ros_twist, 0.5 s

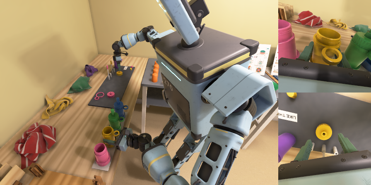R 238 -737 91, 0 0 -100, 6 100 0, 74. L 452 -11 71, 78 -60 -17, -61 -79 -1, 58. Base. Camera 445 464 718, -26 -75 -61, -95 32 1

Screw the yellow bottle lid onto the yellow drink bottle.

right_twist: {linear: {x: 0.000, y: -0.003, z: -0.014}, angular: {x: 0.01, y: 0.00, z: -0.08}}
right_gripper: {position: 0.074}
left_twist: {linear: {x: 0.000, y: 0.000, z: 0.000}, angular: {x: 0.00, y: 0.00, z: 0.00}}
left_gripper: {position: 0.048}
cmd_vel: {linear: {x: 0.000, y: 0.000}, angular: {z: 0.000}}
